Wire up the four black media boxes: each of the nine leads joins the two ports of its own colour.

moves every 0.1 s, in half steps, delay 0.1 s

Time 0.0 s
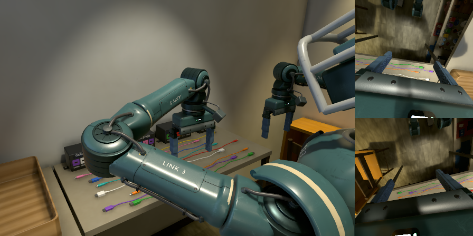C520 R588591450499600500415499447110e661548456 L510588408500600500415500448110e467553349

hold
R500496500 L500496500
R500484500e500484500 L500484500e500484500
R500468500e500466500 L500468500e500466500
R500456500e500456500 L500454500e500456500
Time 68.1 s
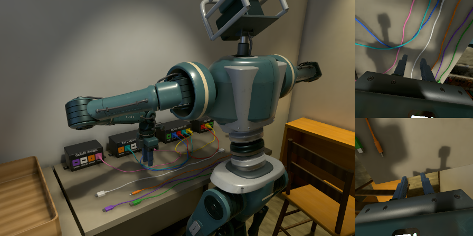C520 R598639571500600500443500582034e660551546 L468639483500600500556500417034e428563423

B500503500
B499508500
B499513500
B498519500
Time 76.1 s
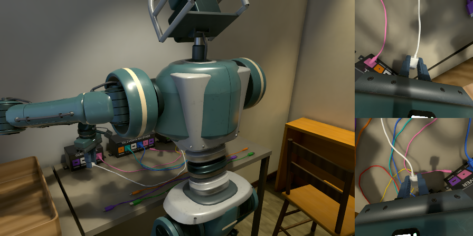C520 R498634530500600500400500500019e567554543 L413634470500600500468500405019e387558402

R413500477500468500500 L475504537502538499500
R414500479501468502500 L476504535502536499500
R413500477501468502500 L476506535500538500500
R413502477500468500500 L474508536501538502500
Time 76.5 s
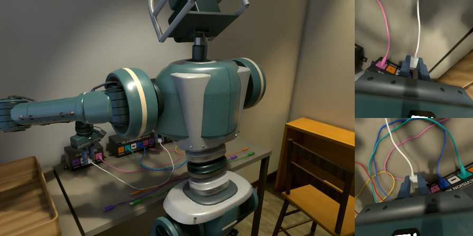C520 R476634524500600500404500472019e547556542 L407635479500600501440501420019e387558408

R415504480498470501500e415502478 L476514535500536500500
R414508483498468501500e419506473 L479520531500536500500
R425522498501470502500 L482526524501526502500
R439538510501474502500 L486530520501516502500
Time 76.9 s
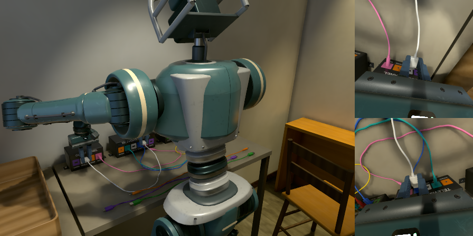C520 R458636520500600499413499450019e529557537 L402638486500600501421500439019e389560414

R462544515501484502500 L494528513
R485540511 L498522504500502500500
R497524506 L500512500
hold
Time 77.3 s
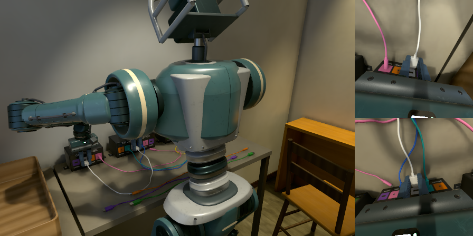C520 R451644523500600499418499442019e520563532 L400644488500600501418500443019e390563417

L500500500
hold
hold
hold
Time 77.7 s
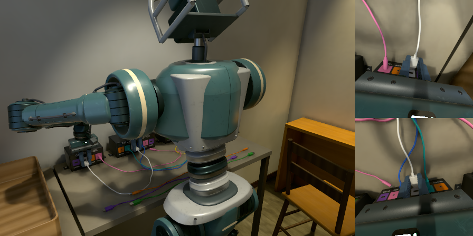C520 R451645523499600499418499442019e520564532 L400644488500600501418500443019e390563418

R502500503 L496502509
R501502506 L491502517
R497502511 L494502513
R492500514 L496500505
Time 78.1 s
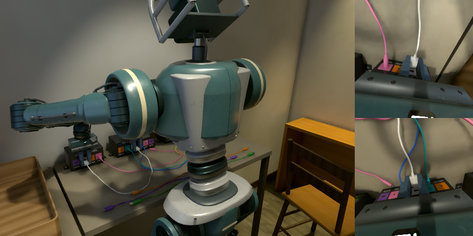C520 R451645524499600499418499442019e521564532 L399644490500600501418500443019e390563419

R490498510 L498500504
R493500508 L495500507
R494500510 L493500511
R492498514 L493500511
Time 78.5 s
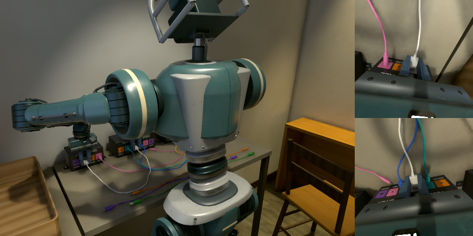C520 R450645526500600499418499442019e519564531 L399644491500600501418500443019e391564420

R488500516503500501500 L489500513503500501500
R485500522505500504500 L488502519504500502500
R481500527508500507500 L482502524507500505500
R478502534 L479502528507500505500
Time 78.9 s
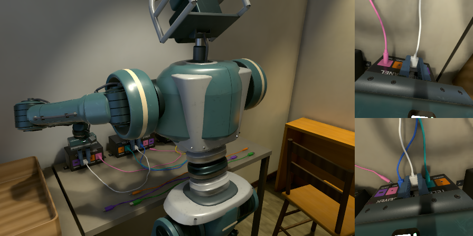C520 R449645527500600499419500442019e518565530 L398644493499600501418500443019e391564422

R479500531507502505500 L482502524
R481500527
R481500527506500506500 L482502524
hold
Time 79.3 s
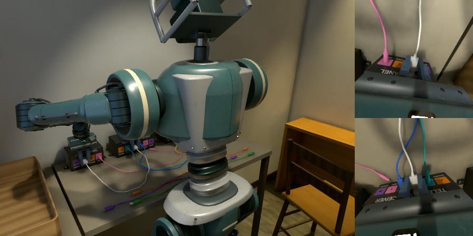C520 R448645528500600501418500442019e517565530 L397644493499600501418500443019e392564423

hold
R491500512502500503500 L491500512504500502500
R500500500498500501510 L498500501502500499510
R501500497497500502507 L502500499499500498507
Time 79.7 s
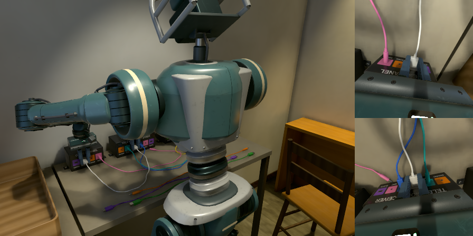C520 R448645528500600500418500442019e518565530 L397644493500600500418500443019e391564423

R501500497498500501500 L502500496500500500500
hold
R502496499 L499498498
R500476500500502500500 L500488500
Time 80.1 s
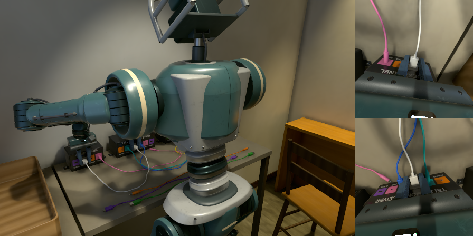C520 R448645528500600499418499442026e518564531 L397644493500600501418500443026e391564422

R508454502500506500504 L502474499500498500504
R540456505500516500500 L510464494500488500500
R577470509500526500500 L520464486500478500500e493478488
R599486512500532500500 L534474478500472500500
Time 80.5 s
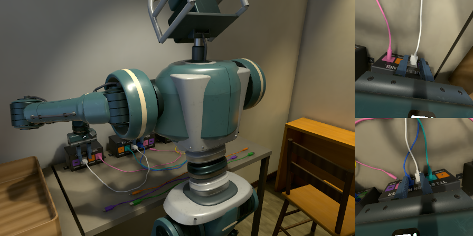C520 R454637528500600499414499450030e523560534 L399638492500600501422500438030e390562420

R606496510500534500500 L544488472500468500500
R606500510499534498500 L545496467500466500500
R606502510499532498500 L546498468499466498500
R609502513499532498500 L548500467499466498500
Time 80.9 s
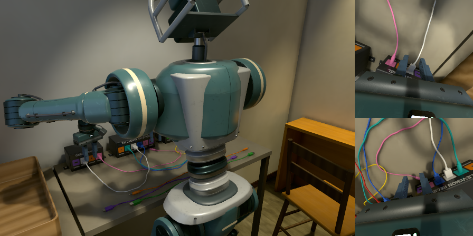C520 R477635531499600500404499473030e544556542 L408636486500600501439501421030e389559416

R607500512500532500500 L548500467500466500500
R608500511500532500500 L547500466500466500500
R607502509499532498500 L548500467499466498500
R607502512499532498500 L546500468500466500500
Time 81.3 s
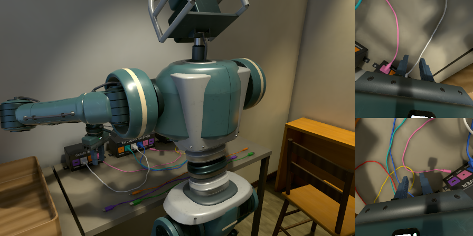C520 R498635533499600500400499494030e567555543 L417636479500600501458501409030e388560412

R608502511499534498500e603488470 L548500467500466500500
R607500509499534498500 L548500467499466498500
R607500512500532500500 L546500468499466498500
R607502512500532500500 L546502468498468501500
